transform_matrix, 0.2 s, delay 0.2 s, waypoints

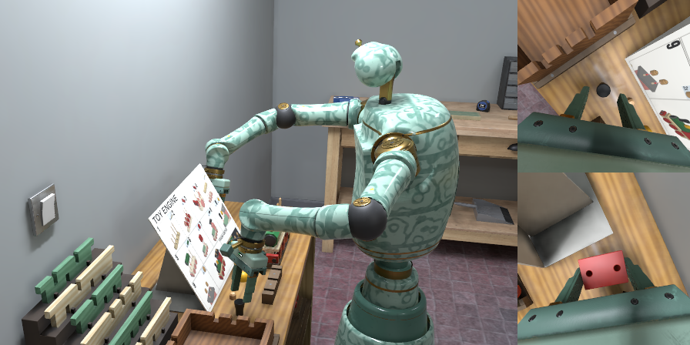R 630 -50 68, 12 31 -94, 93 -36 -1, 70. L 472 426 66, 17 12 -98, 59 -80 1, 52. Base. Camera 353 1618 843, 6 -93 -35, -100 -7 1
right matrix: 0.346 0.931 0.115 0.630 0.878 -0.365 0.310 -0.050 0.331 -0.006 -0.944 0.068; gripper: 0.070
left matrix: 0.787 0.593 0.168 0.472 0.582 -0.805 0.116 0.426 0.204 0.006 -0.979 0.066; gripper: 0.052
base: 0.000 0.000 0.000

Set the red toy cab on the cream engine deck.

right matrix: 0.345 0.931 0.116 0.631 0.880 -0.364 0.305 -0.049 0.327 -0.003 -0.945 0.107; gripper: 0.059
left matrix: 0.787 0.594 0.168 0.472 0.582 -0.805 0.117 0.426 0.205 0.006 -0.979 0.066
